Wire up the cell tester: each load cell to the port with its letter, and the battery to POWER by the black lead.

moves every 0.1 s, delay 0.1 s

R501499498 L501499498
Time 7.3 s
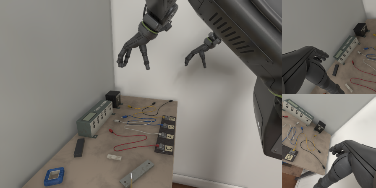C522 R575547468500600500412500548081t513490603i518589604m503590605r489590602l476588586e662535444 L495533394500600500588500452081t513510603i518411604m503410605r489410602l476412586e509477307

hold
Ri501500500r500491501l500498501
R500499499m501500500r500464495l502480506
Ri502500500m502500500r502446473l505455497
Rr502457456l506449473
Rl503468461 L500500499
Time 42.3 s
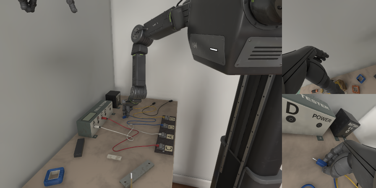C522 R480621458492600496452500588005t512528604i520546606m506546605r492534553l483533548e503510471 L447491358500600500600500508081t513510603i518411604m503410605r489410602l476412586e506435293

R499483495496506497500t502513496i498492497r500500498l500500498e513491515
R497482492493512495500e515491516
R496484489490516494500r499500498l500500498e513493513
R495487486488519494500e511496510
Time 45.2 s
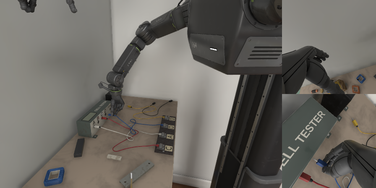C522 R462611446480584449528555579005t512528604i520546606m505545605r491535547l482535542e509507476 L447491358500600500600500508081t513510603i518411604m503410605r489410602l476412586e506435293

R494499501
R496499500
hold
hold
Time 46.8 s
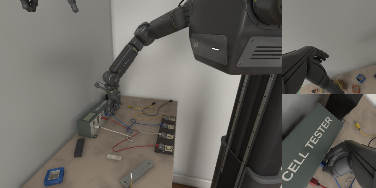C522 R459611447481584449529554579003t511529604i523546606m507545605r491536547l482535542e506508473 L448491358500600500600500508081t513510603i518411604m503410605r489410602l476412586e506435293

R481497498
R498501499500500500500
hold
hold
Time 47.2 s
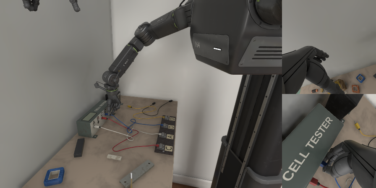C522 R459611446482584449530554579003t512529604i523545606m507545604r491536547l482535542e506509473 L448491358500600500600500508081t513510603i518411604m503410605r489410602l476412586e506435293

hold
hold
hold
R500499499
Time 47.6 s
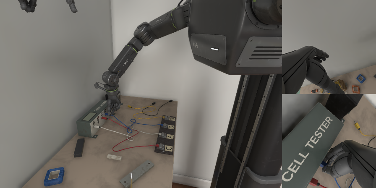C522 R459611447482584449530554579003t511529604i523545606m507544604r491536547l482535542e506508474 L447491358500600500600500508081t513510603i518411604m503410605r489410602l476412586e506435293

R503499498
R504499498
hold
hold
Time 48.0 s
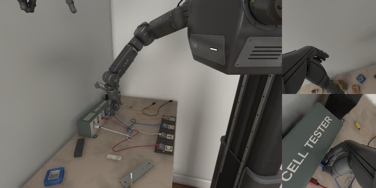C522 R459611446482584449530554579003t512529604i523545606m507544604r491536547l482535542e507508474 L446491358500600500600500508081t513510603i518411604m503410605r489410602l476412586e506435293

hold
hold
hold
R502499499t503527488i493486494m497489494l500500501
R501499500t501515494i495495497m497497497r500500502l501499503
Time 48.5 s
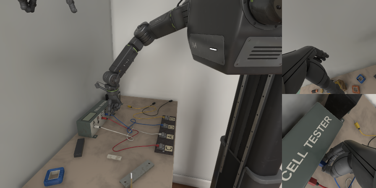C522 R459611446482584449530554579004t513529604i523545606m508544604r491536547l482535542e507508474 L446491358500600500600500508081t513510603i518411604m503410605r489410602l476412586e506435293

Rt500499499i498506499m498507500r500497505l501498505
R503498501t500493500i501511500m499512501r500497506l501498506
R508491506t501492501i500510500m500512501r500499505
R513484512502501500500t500497501i499504500m500504501r500500504l500500503
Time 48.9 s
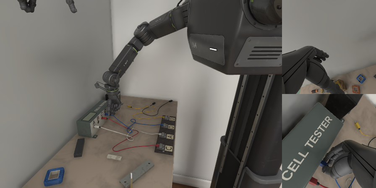C522 R459611447482584449529554579016t513525604i521553605m506553605r491534553l482533548e508507475 L447491358500600500600500508081t513510603i518411604m503410605r489410602l476412586e506435293

R521480524505504499500t500497500i499503500m499503500r500500502
R529480535510507498500l500500501
R535485545513509497500i500501500
R538490551515510497500
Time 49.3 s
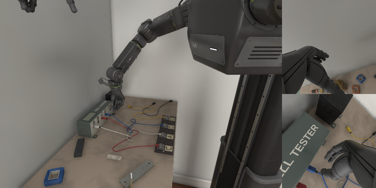C522 R466606455481588456534548581024t513521604i520558606m505558605r492534555l482533550e515502481 L447491358500600500600500508081t513510603i518411604m503410605r489410602l476412586e506435293

R539495554516511497500
R539499556516511496500
R537503555516510496500
R535508551515510496500
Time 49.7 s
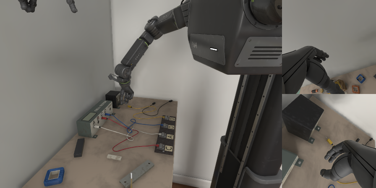C522 R479604473480594474545533583025t513521604i520557605m505558605r492534555l482533550e523500486 L447491358500600500600500508081t513510603i518411604m503410605r489410602l476412586e506435293

R529514541513508496500
R521518529510507497500
R513514516507504498500
R506508507
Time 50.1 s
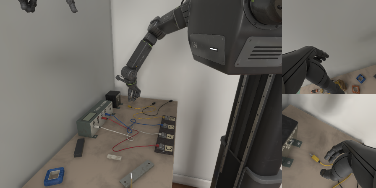C522 R487609487482598488554520582025t513521604i520557605m505558605r492534555l482533550e524502486 L447491358500600500600500508081t513510603i518411604m503410605r489410602l476412586e506435293

hold
hold
hold
hold
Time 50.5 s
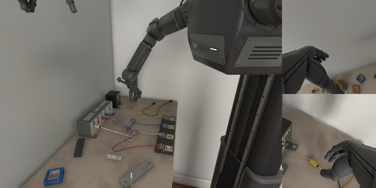C522 R488611488483598491555517582025t513521604i520557605m505558605r492534555l482533550e524502486 L447491358500600500600500508081t513510603i518411604m503410605r489410602l476412586e506435293

hold
R497504500503501498500e485506492
R493510502507502495500
R491517503511502493500
R491521502512502492500t500502500i500498500m500498500
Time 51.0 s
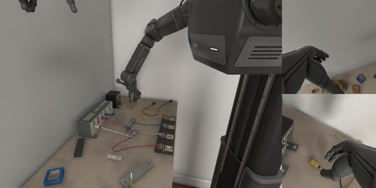C522 R487613489487599497557510582025t513521604i520557605m505558605r492534555l482533550e518505482 L447491358500600500600500508081t513510603i518411604m503410605r489410602l476412586e506435293

R494521501510501493500t500504499l500500499
R498518499506501496500t500502500i500498500l500499500
R501512499t500504500i500495500m500495500l500499500
Ri500495500l501500500
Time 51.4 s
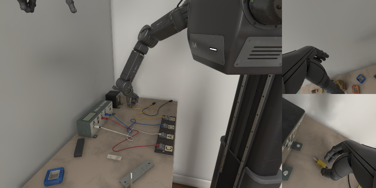C522 R485620490493600505558500582020t513523604i520555605m505556605r492534555l482533550e512511477 L446491358500600500600500508081t513510603i518411604m503410605r489410602l476412586e506435293

R501502499t500503500i500495500m500495500
Rt500503500i500494500m500495500
Rt500503500i500494500m500495500
Rt500503500i500494500m500495500
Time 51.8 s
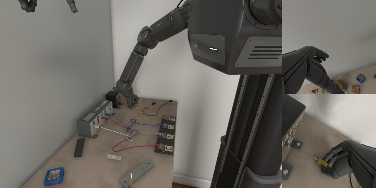C522 R485621490493600505558500582009t513527604i520548606m505549605r492534555l483533550e511513475 L447491358500600500600500508081t513510603i518411604m503410605r489410602l476412586e506435293

Rt500499500i500499499m500495500
Rm500495500
Rt500504499i499496499m500499499
Rt501511497i499493498m500499498r500500499l500500499
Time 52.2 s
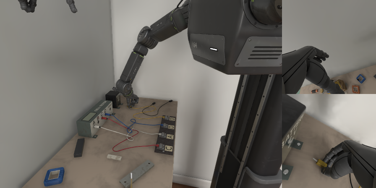C522 R485621490493600505558500582008t513526605i520547605m505545606r492534555l483533550e511513475 L447491358500600500600500508081t513510603i518411604m503410605r489410602l476412586e506435293

Rt501515496i498491498m500498498r500500497l500500498
Rm500496498
Ri498492497l501500498
R502494499m500494497r500500498l501500498
